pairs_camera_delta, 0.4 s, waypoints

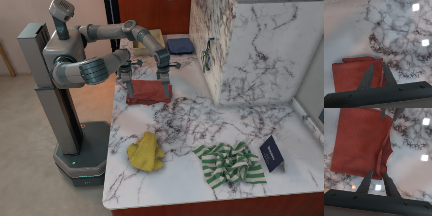R -185 -88 1456, 9 74 67, 7 66 -75, 40. L 29 -85 1467, 11 74 66, 7 66 -75, 32. Base. Camera 959, -1 -75 -66

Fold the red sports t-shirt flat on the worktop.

R: position x=+0 y=+27 z=+23 | L: position x=-1 y=+23 z=+26 rotation rx=+0.0 ry=+0.0 rz=+0.0 | base forward=+0 left=+0 turn_left=+0.0
